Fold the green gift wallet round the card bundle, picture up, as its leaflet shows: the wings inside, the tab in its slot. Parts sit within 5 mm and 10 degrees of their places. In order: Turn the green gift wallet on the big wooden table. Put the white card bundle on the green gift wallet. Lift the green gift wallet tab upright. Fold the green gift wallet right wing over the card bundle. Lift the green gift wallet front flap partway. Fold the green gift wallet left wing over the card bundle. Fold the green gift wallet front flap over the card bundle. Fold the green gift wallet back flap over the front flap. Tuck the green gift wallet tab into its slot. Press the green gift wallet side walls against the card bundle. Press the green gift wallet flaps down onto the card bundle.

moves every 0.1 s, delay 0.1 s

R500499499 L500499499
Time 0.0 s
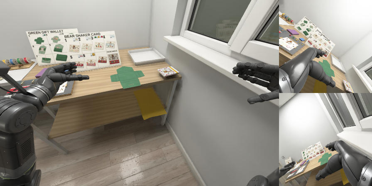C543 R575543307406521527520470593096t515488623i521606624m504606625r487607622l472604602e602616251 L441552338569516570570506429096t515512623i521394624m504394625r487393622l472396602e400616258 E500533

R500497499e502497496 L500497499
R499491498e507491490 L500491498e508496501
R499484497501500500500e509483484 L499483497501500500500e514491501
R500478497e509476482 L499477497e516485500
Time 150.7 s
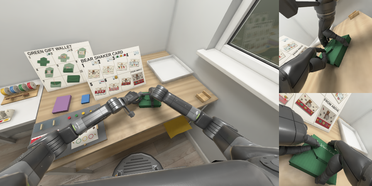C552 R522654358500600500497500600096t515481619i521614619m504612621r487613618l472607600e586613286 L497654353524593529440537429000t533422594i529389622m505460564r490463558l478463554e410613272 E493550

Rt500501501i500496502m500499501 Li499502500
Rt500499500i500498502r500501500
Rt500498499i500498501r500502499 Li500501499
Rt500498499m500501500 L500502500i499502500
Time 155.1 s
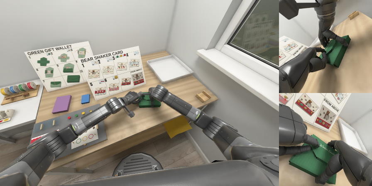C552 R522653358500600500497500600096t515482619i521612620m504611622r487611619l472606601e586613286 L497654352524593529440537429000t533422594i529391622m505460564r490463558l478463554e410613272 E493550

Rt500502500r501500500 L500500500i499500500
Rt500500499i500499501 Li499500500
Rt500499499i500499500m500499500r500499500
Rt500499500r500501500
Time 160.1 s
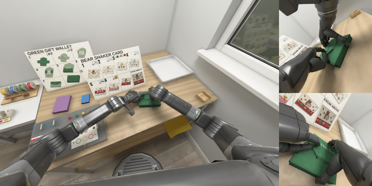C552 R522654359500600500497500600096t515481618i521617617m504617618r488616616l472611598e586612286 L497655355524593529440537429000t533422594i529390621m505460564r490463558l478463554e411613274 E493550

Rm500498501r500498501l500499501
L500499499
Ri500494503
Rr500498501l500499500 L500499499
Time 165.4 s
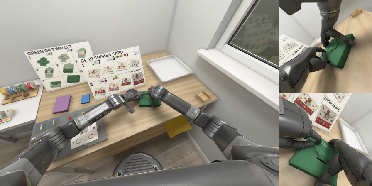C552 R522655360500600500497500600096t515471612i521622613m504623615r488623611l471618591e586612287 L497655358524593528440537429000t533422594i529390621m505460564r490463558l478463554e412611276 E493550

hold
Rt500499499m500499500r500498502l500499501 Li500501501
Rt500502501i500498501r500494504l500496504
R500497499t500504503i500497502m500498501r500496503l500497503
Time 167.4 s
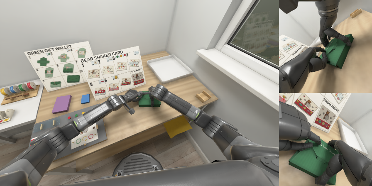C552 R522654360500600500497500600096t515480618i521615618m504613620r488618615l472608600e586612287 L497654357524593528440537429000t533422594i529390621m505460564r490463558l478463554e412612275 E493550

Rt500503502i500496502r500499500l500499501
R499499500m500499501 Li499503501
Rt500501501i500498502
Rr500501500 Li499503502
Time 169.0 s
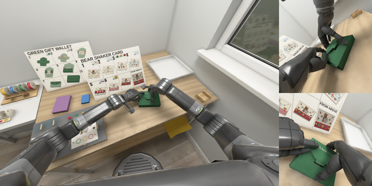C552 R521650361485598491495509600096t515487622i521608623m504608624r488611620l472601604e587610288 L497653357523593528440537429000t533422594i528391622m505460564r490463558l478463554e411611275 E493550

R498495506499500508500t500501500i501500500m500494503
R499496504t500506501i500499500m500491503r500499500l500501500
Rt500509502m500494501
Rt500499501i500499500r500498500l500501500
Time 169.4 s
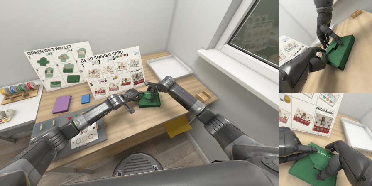C552 R520648364475596489494510599096t515490623i521601626m504607625r488602622l472602604e588610288 L497653357523593528440537429000t533422594i529391621m505460564r490463558l478463554e411611275 E493550

Rt500496500m500495501l500499501
Rt500500501i500504498m500499500
Rt500508502i500506499m500499501 Li501500500
Rt500503501i500507498m500499500
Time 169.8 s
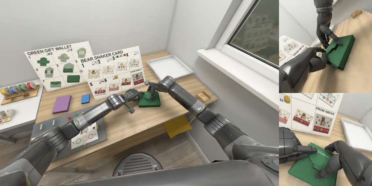C552 R520648364475596489495510599094t515490624i521596627m504602625r488601622l472600605e588610288 L497653357523593528440537429000t533422594i529391621m505460564r490463558l478463554e411611275 E493550

Rm500499500
Rt500503501i501500500m500498500
Rt500510502i500496501m500497500
Rt500511502i500495502m500497500
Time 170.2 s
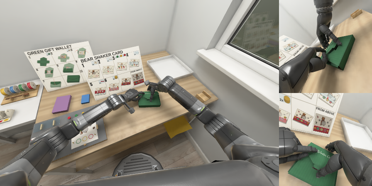C552 R520648364475596489495510599092t515494625i521602625m504601625r488601622l472600605e588610288 L497653357523593528440537429000t533422594i529390621m505460564r490463558l478463554e411611275 E493550

R499499498r500496500l500497501 Li499500500
R499499498500500500500t500507501i500497501m500498500
Ri500499500l500498501 Li500501500
hold
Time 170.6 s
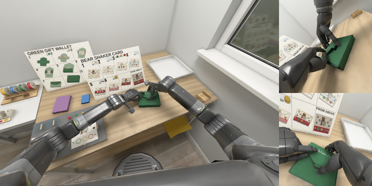C552 R520648364475596489495510599081t515502626i521597627m504598625r488598621l472597606e588610288 L497653357523593528440537429000t533422594i528389621m505460564r490463558l478463554e411611275 E493550

hold
Rt501499499i500503499m501500500
Rm500501500
R500500499r500499500 Li500502501
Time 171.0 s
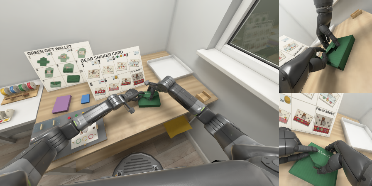C552 R520648364475596489495510599079t515503627i521595627m504598625r488597621l472597606e588610288 L497653357524593528440537429000t533422594i529389621m505460564r490463558l478463554e411611275 E493550

Ri500502499m500499500r500498500l500499501
Rt500501500
Rt499500500m500499500
Rl500499500
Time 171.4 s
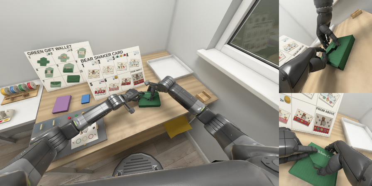C552 R520648364475596489494510599080t515501625i521595627m504597625r488596621l472596607e588610288 L497653357524593528440537429000t533422594i529390621m505460564r490463558l478463554e411611275 E493550

R500500498502500500500t500502500 L500499498
R500500497503501500500i500502499
R500500497503501500500m500499500 L500499497
Ri500502499r500498500
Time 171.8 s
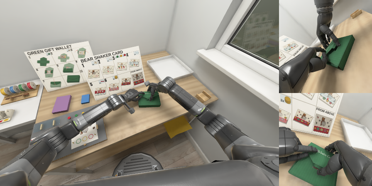C552 R520648364475596491495508600080t515501625i521595627m504597625r488596621l473592608e588611287 L497653357524593528440537429000t533422594i529390621m505460564r490463558l478463554e411611275 E493550

Ri500501499 L500499497i500501501
Rt500502500
Ri500502499
Rr500498500
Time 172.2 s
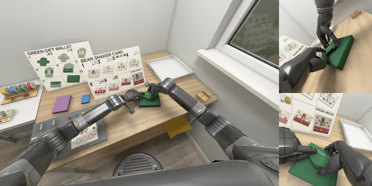C552 R520648364475596493495506600079t515502625i521594628m504597625r488595621l473592608e588611286 L497653356523593528440537429000t533422594i529390622m505460564r490463558l478463554e411612275 E493550

Ri500502499m500499500l499503499 Li500501500
Ri500502499 Li500502500
Rt500504501i500501499 Li500501500
Rt500506501i500501499m500499500
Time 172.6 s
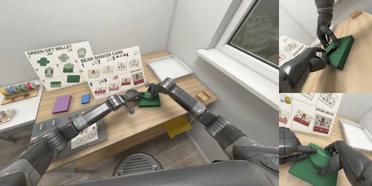C552 R520648364475596493495506600078t515502625i521593628m504596625r488594621l472594608e588611286 L497653356524593528440537429000t533422594i529390621m505460564r490463558l478463554e411612275 E493550

Rt500507501i500501499m500498500r500498500
Ri500501499 Li500502501
Ri500500499
Rt500503500i500500499
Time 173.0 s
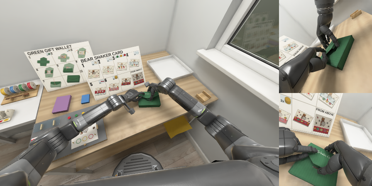C552 R520648364475596493495506600074t515505626i521593628m504594625r488593621l472595607e588611286 L497653356524593528440537429000t533422594i529390621m505460564r490463558l478463554e411612275 E493550

Ri500501499
Ri500501499
Ri500501499
R500499499499500500500t500502500
R500499499496499500500t500501500r500499500
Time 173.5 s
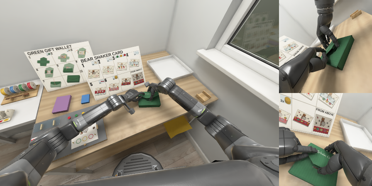C552 R520648364475596493495506600073t515505626i521592628m504594625r488593621l472595607e588611286 L497653356524593529440537429000t533422594i529390622m505460564r490463558l478463554e411612275 E493550

R499498499494499500500t500499500i500501500m500501500r500501500l500501500 L499500498
R499499498496499500500t500498500i500502500m500502500r500502500l500502499 L500500497
R499499497t500498500i500503499m500503500r500503500 L500500497
R500499496t500498501l500503499 L500499498
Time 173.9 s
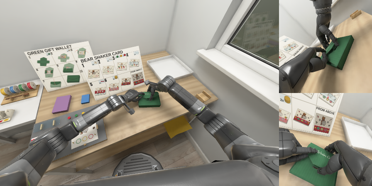C552 R520648363474596487494512599075t515504626i521594628m504595625r488594621l472595607e588610288 L497653356524593529440537429000t533422594i529390621m505460564r490463558l478463554e411612274 E493550

R500499496
Li500501500
Ri500503499
hold
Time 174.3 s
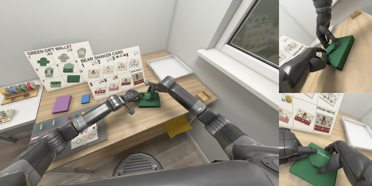C552 R520648363475596487494512599079t515501627i521593628m504597625r488596621l472597606e588610287 L497653355523593528440537429000t533422594i529391622m505460564r490463558l478463554e411612274 E493550

Ri500504499
Rt499501499 Li500500499
Ri500504499
hold
Ri501504499 Li500499500
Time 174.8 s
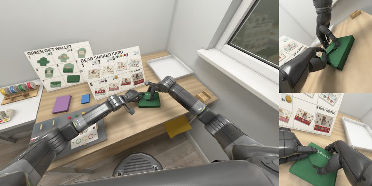C552 R520648362475596487494512599079t515502626i520595627m504597625r488596621l472597606e588610287 L497653355523593528440537429000t533422594i529391621m505460564r490463558l478463554e411612274 E493550

Li500500501
Li500500501
Ri500501500
Rt500501501i500499500
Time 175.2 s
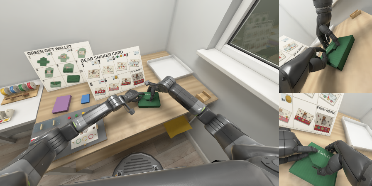C552 R520648362475596487494512599080t515501625i521596627m504597625r488596621l472597606e588610287 L497653355523593528440537429000t533422594i529390621m505460564r490463558l478463554e411612274 E493550

Rt500503501i500498501m500499500r500499500l500499500
Rt500494500i500506498m500507500r500507500l500505497
R499498498t500483495i500518492m500515497r500517497l500512493
R500499497t500472489i500527485m500518494r500521494l500516490
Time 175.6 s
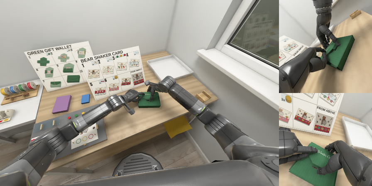C552 R520648362475596487494512599081t515501626i521596627m504598626r488597621l472597606e588610287 L497653355523593528440537429000t533422594i529390621m505460564r490463558l478463554e411612274 E493550

R500500496501500500500t501477489i500522488m500515493r500514494
R500501495t500488493i500513491m500509494r500509495l500508494
R500501494501500500500i500503498m500505497l500505496
R500501494501500500500i500499501
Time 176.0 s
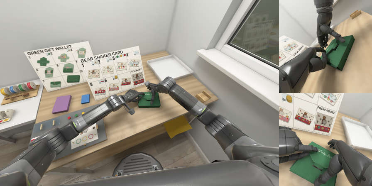C552 R520648361475596488494511599096t516474615i521622614m504618618r488618615l472614595e589611286 L497653355523593528440537429000t533422594i529390621m505460564r490463558l478463554e411612274 E493550

R500501495502501500500i500496502 L500500498
R500501495
R500502495 L500501498
R500502495501500500500
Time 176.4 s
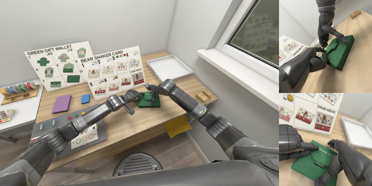C552 R520649360475596490495509599096t515475615i521619616m504620617r488620614l472617593e590612285 L497653355523593528440537429000t533422594i529390621m505460564r490463558l478463554e411612274 E493550

R500502495 L500501498
R500501494502500500500
R500501494 L500500499
R500503495502501500500
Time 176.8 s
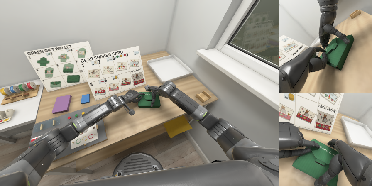C552 R520651358475596491495508600096t515475615i521619616m504620617r488620614l472617593e590612283 L497654355524593528440537429000t533422594i529389621m505460564r490463558l478463554e411612274 E493550

R500504497504501500500 Li500502501
R500506498505501500500e504502494
R501506499505501500500t500501501m500498501r500498501l500499501
Rm500499500l500498502 Li501502501
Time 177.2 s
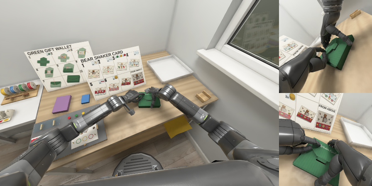C552 R520653357474597496496503600096t515475615i521619616m504620617r488620614l472617593e591613280 L497654355524593528440537429000t533422594i528389621m505460564r490463558l478463554e411612274 E493550

Rt500505503i500498501m500498501r500496503l500496504
R500498499t500502501i500498502m500497502 L500500498i501502500
R500497499t500503502i500496503 L500500496
Rt500499499i500498501m500500501r500498501l500499500
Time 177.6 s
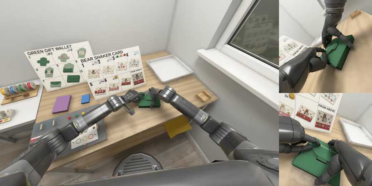C552 R520653357474597499497500600096t515477617i521618616m504617618r488617616l472613596e592614279 L497654355524593529440537429000t533422594i529390622m505460564r490463558l478463554e411613274 E493550

Rt500502501i500500499r500497501
Rt500506502i500499500m500499500l500499500 Li501502501
Rt500508503i500497501m500497500r500501499
Ri500497502r500498501l500498502
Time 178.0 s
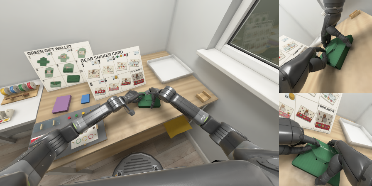C552 R520653357474597499497501600096t515478618i521616617m504617620r488614617l472612596e592614279 L497654354523593528440537429000t533422594i529390621m505460564r490463558l478463554e411613273 E493550

Rm500498501r500498502
Ri500498501
Rt500504502m500499501r500498501 Li500501500
Ri500498501 Li499501500
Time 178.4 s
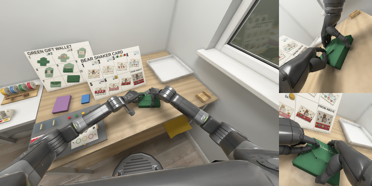C552 R520653357474597499497500600096t515482619i521614618m504614620r488613619l472611597e592614280 L497654354523593528440537429000t533422594i530391622m505460564r490463558l478463554e411613273 E493550

R500500500m500499501
Ri500498501m500499501 L499499499
Rt501503501i500499501r499500500
Rt500502500
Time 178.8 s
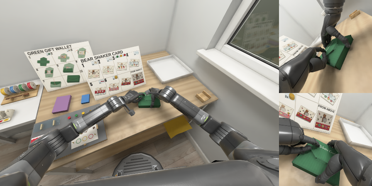C552 R520653357474597499497500600096t515482619i521614619m504613621r488611619l472610598e592614280 L497654354523593528440537429000t533422594i529391621m505460564r490463558l478463554e411613273 E493550

Rt500501500
Rt500499500i500500501m500501500
Rt499502501i500499501m501500500 Li499501501
Rt499507502i500497501m500499500 L500499499
R499499499t500505501 L500499498
Rt500501500i500500499m499500500 Li500500501
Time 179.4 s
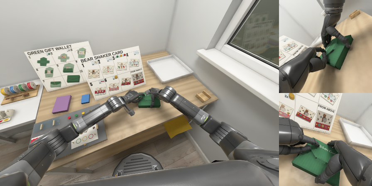C552 R521653357474597499497500600096t515482620i521614620m504612622r487612619l472610598e592614280 L497654354523593528440537429000t533422594i528391622m505460564r490463558l478463554e411613273 E493550

R499499498t500497499i500502500m500501500r500501500l500501499
Rt500495498i500503499m500502499r500502499l500502499 Li500499500
R499498498499500500500t500495498i500503498m500503498r500503498l500503498
R499496498497499500500t498496499i500503498m500503498r500503498l500503498
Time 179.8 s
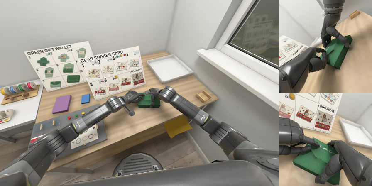C552 R520653357474597499497501600096t515481619i521616619m504613621r487613618l472611597e592614279 L497654354523593528440537429000t533422594i528390622m505460564r490463558l478463554e411613273 E493550

R498493499496499500500t498498499
R498491500496499500500l500501499 Li501500500
R498491501496499500500t501506503i500493504m500496503r501496503l500496503 L500498500i501500499
R498493505496499500500t502512506i500487507m500491506r501490505l500491507 L500497500i501501499
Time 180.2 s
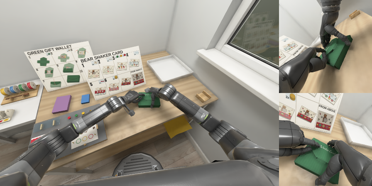C552 R520651357474596494496505600096t513478617i521619617m504616619r487616617l472614595e592613281 L497654354523593528440537429000t533422594i528389622m505460564r490463558l478463554e411613273 E493550

R498494508497499500500t502506504i500493504m501500500r500495503l500495504 L500496500i501500499
R498494509498499500500t501506501i500494502m500498500r500496502l500497502 Li500502500
R498494508498499500500t500510502i500492503m500495501r500497501l500497502
Rt500511502i500492503r500496501 Li500503501
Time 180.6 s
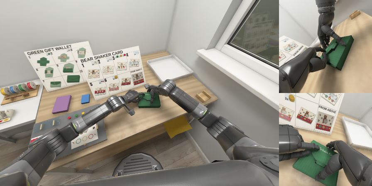C552 R519649359474596489494510599096t515486622i521609622m504613622r488609621l472606601e590611285 L497653354523593528440537429000t533422594i529389621m505460564r490463558l478463554e411613273 E493550

R499498501t500498500i500500501m500499501 Li500502501
Rt500495500i500501500m500498502
Rm500498501 Li500503501
Rt500498499i500497501m500501500
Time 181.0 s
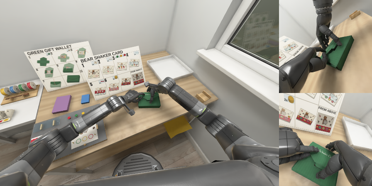C552 R519648361474596488494511599096t515490623i521605624m504608624r488605622l472603603e589610287 L497653354523593528440537429000t533422594i529390621m505460564r490463558l478463554e411613273 E493550

Rt500497499i500501500m500499500
Rt500501500i500499500m500499500 Li500503501
Rt500506502i500497501m500496501 Li500502501
Rt500511503i500495501m500496501
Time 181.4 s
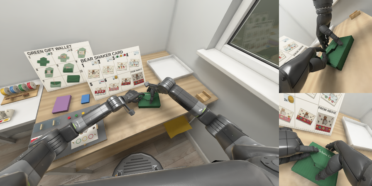C552 R519648361474596488494511599096t515487623i521604625m504606625r488605622l472603603e589610287 L497653354523593528440537429000t533422594i529391621m505460564r490463558l478463554e411613273 E493550

R500497498504501500500t500507502i500499500m500498501 Li500503501
R501495498508502500500t500499500i500503499m500501500r500501500 Li500502501
R502493498512504500500t500493498i500506498m500503499l500501500
R502492498515505500500t500493498r500501500
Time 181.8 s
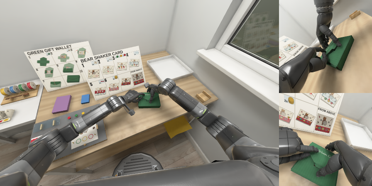C552 R519648360474596493495506600091t515495625i521600626m504603626r488605622l472603603e590611285 L497653354524593528440537429000t533422594i529391621m505460564r490463558l478463554e411613273 E493550

R501492497517504501500i500503499m500502500r500501500 Li499501501
R501492497517504501500
R501492498517504501500
R501492498517505500500t500499500 Li500501500
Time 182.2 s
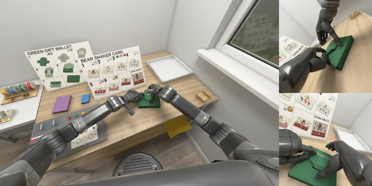C552 R520645361474595516501484599096t515489623i521606624m504606625r488607621l473603603e592615278 L497653354524593528440537429000t533422594i529391622m505460564r490463558l478463554e411613273 E493550

R501493498515504500500 Li501500500
R500494498512503501500
R501496500508502501500e500504492
R500499502504501500500
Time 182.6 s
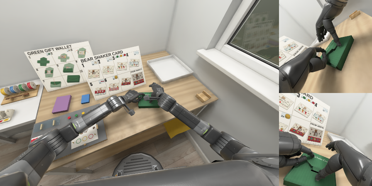C552 R520642361475590537507464593096t515488623i521606624m504606625r488607621l473603603e591619270 L497653354523593528440537429000t533422594i529390622m505460564r490463558l478463554e411613273 E493550

R500500505 Li500500499
R499501505
R500501504
R500502502
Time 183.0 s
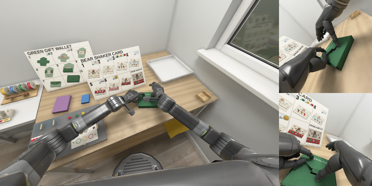C552 R521642363475588540508461592096t515487623i521606624m504606625r488607621l473603603e591619270 L497653354523593528440537429000t533422594i529390621m505460564r490463558l478463554e411613273 E493550

R500502500 Li500501501
R499503500t500502501
hold
hold
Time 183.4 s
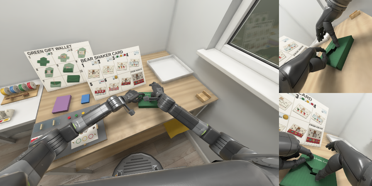C552 R521643364475588540508461592096t515487623i521606624m504606625r488607621l473603603e591619270 L497653354523593528440537429000t533422594i529390621m505460564r490463558l478463554e411613274 E493550

R500501499
Rt500502501
hold
hold
